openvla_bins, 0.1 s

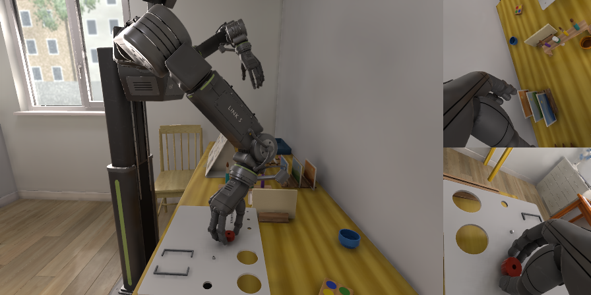R 16 188 476, 0 97 25, -76 16 -63, 26, tips 14 20 104, 21 59 106, 5 59 106, -8 36 47, -18 35 43. L 115 -271 906, 15 74 66, -41 -56 72, 81, tips 13 10 103, 18 -89 104, 3 -90 105, -11 -90 102, -24 -88 86. Base. Camera 406, 0 -97 -25

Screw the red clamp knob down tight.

128 128 128 128 88 117 91 128 128 128 128 128 128 128 128 128 128 128 128 128 128 128 128 128 128 128 128 128 255 128 128 128 128 128 128 128 128 128 128 128 128 128 128 128 128 128 128
